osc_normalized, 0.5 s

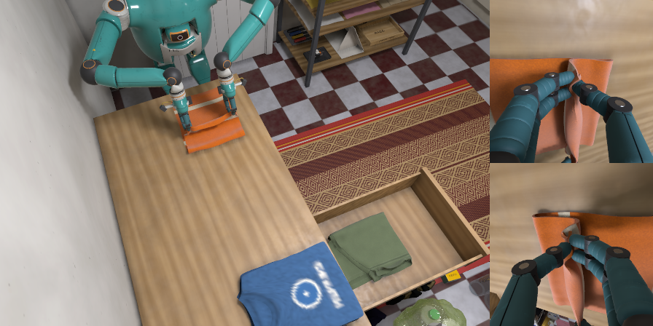R 563 -114 869, 31 0 -95, -95 2 -31, 0, tips 0 -8 146, 12 6 146, -12 7 147. L 557 89 866, 30 0 -95, 95 -1 30, 0, tips 0 8 145, 12 -5 146, -12 -6 146. Base. Camera 1502 -203 2103, -48 17 -86, 38 93 -2

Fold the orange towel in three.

[-0.072, 0.001, -0.211, 0.000, 0.000, 0.000, 1.00, 0.000, 0.000, 0.000, 0.000, 0.000, 0.000, 0.000, 0.000, 0.000, -0.068, -0.002, -0.202, 0.000, 0.000, 0.000, 1.00, 0.000, 0.000, 0.000, 0.000, 0.000, 0.000, 0.000, 0.000, 0.000, 0.000, 0.000, 0.000]
